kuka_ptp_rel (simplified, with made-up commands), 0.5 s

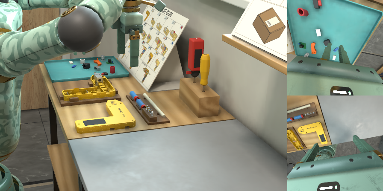R joints 146 57 -100 115 -106 128 -167, 440 -262 261, 0 1 -100, 0 -100 -1, 110. L joints 107 84 -87 117 -126 114 -95, 440 417 84, 0 0 -100, -100 1 0, 25. Torso joints 178. Base. Camera 95 -1418 616, 30 88 -36, 95 -32 2

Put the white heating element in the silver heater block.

L: PTP_REL {A1 -4.05, A2 7.79, A3 -0.73, A4 -10.35, A5 1.38, A6 -6.39, A7 -14.90}
